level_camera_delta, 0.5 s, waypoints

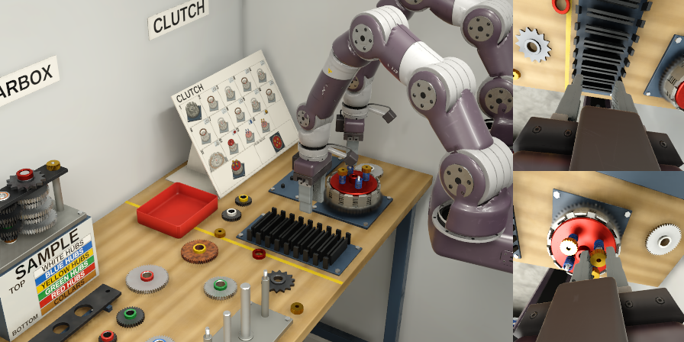R 246 890 1625, -1 100 0, 13 0 99, 24. L 128 884 1401, 1 100 0, 54 0 84, 45. Base. Camera 1019, 0 50 87, 100 0 0

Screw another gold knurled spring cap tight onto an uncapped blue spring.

R501512500500500499476 L500500500 B500500500
